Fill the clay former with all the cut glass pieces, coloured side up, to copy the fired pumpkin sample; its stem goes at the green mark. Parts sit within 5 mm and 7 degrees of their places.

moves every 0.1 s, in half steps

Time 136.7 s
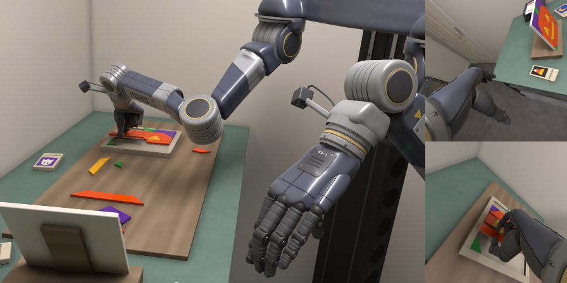C520 R437616571501600501512499599008t517531607i518562608m507545563r490543556l478542551e497575497 L527578376500600500580500560096t515512623i521394624m504394625r487393622l472396602e607578395

R512510517
R511508511
R507506507
R504508502
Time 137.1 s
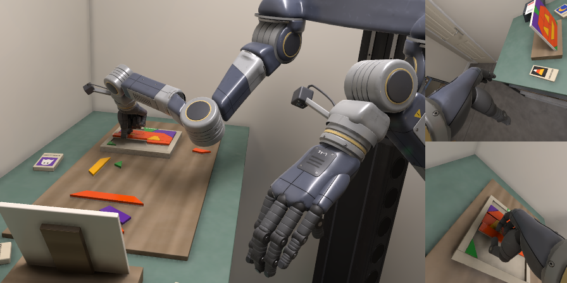C520 R439618573501600500512499599008t517531607i518562608m507545563r490543556l478542551e497577498 L527578376500600500580500560096t515512623i521394624m504394625r487393622l472396602e607578395

R502512502
R501508506
R501504510
R501500508
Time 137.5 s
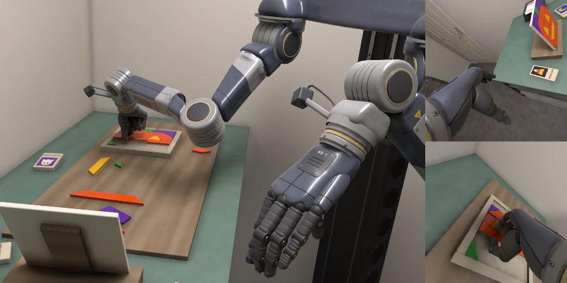C520 R439620574501600501512499599008t517531607i518562608m507545563r490543556l478542551e497577498 L527578376500600500580500560096t515512623i521394624m504394625r487393622l472396602e607578395

hold
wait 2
Rt500503498i501496498
R502496500t501500500i500499500
R502486500t500498500i500502500
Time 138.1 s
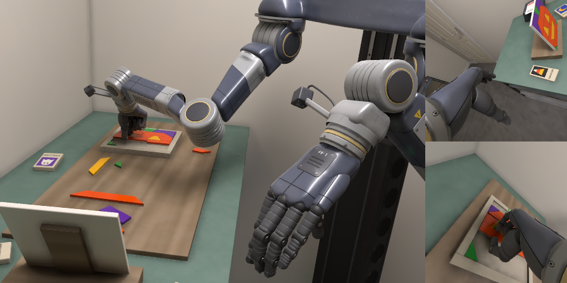C520 R439619574501600501512499599008t518531607i518562609m507545563r490543556l478542551e497577498 L527578376500600500580500560096t515512623i521394624m504394625r487393622l472396602e607578395

R506478501t500497500i500503500
R533478495500504502500t499495501i499506500m500500501r500499501l500500501
R563480490502508504500t499497500m500499505r500498504l500498504e539508469
R588486484501512506500m500500506r500499503l501497504
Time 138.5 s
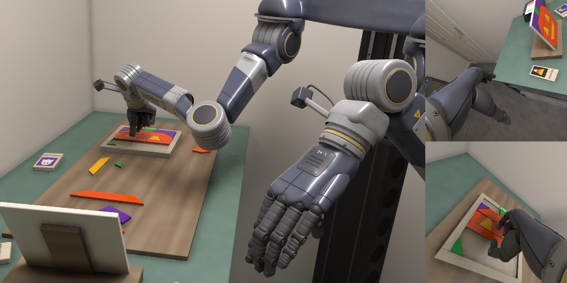C520 R448615573498600501516499599015t517526607i517567609m507544566r490542558l478541553e501578495 L527577376500600500580500560096t515512623i521394624m504394625r487393622l472396602e607578395

R600490481501514508500t500500499i500501499m500500506r500498506l500499503
R604496481501514508500i500500499m500500506r500499504l501498503
R604500483499514506500r500500504l501498503e583520473
R602502481499514506500m500499504r500500503l501499503e587512474
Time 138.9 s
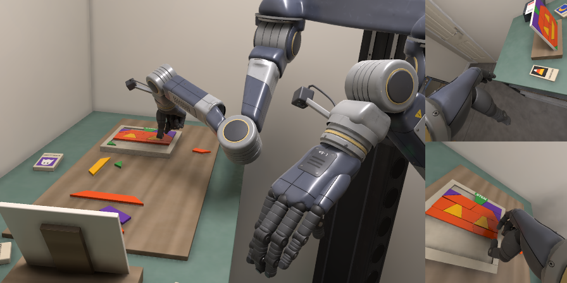C520 R470614569492600502526500596015t517526606i517567608m507544573r490541563l479538557e519583489 L527577376500600500580500560096t515512623i521394624m504394625r487393622l472396602e607577395

R602504481501514506500e595508477
R604508481502514504500r500500502l500500501e601502477
R600512481502514504500r500500502l500500501e599488477
R580518485500510504500r500499501l500500501
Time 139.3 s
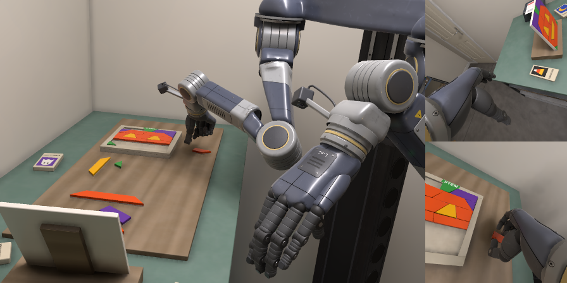C520 R492616565487599505536500593014t517526606i517567608m507543574r490541566l479538559e541583484 L527578375500600500580500560096t515512623i521394624m504394625r487393622l472396602e607578395

R557520491500508502500
R530514497
hold
hold
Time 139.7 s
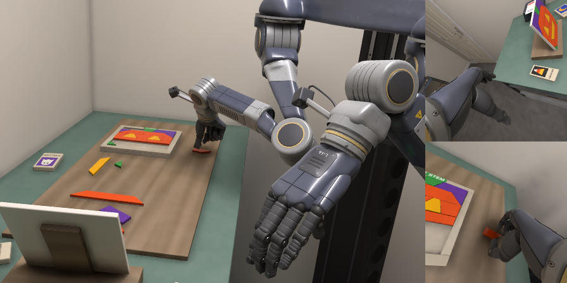C520 R497618564486599505538500592014t517526606i517567608m507543574r490540566l479539559e550580482 L527578375500600500580500560096t515512623i521394624m504394625r487393622l472396602e607578395

R500502502
hold
hold
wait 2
R495514510
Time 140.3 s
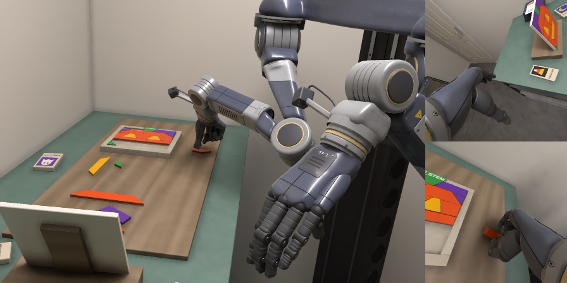C520 R497618564487599505538500592014t517526606i517567608m507543574r490540566l479539559e549580482 L527578375500600500580500560096t515512623i521394624m504394625r487393622l472396602e607578395

R490526517
R493526515
R497520510
R499512506
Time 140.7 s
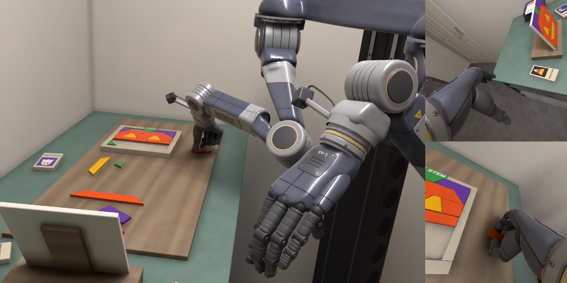C520 R496623566487599505538500592014t517526606i517567608m507543574r490540566l479539559e547582483 L527578376500600500580500560096t515512623i521394624m504394625r487393622l472396602e607578395

hold
hold
hold
Rt501505500i501495500
hold
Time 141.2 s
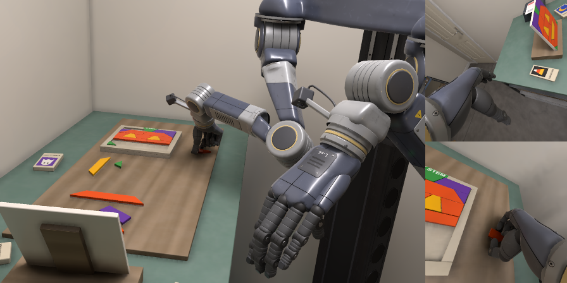C520 R495624567487599505538500592011t517528606i518565608m507543574r490540566l479539559e547582483 L527578375500600500580500560096t515512623i521394624m504394625r487393622l472396602e607578395

Rt500504500
Rt500502500i500495500
Rt500499499i500498499
Rt500501498i500496498m500500498r500501498l500501499
Rt500505497i501495497m500500497r500500497l501500497
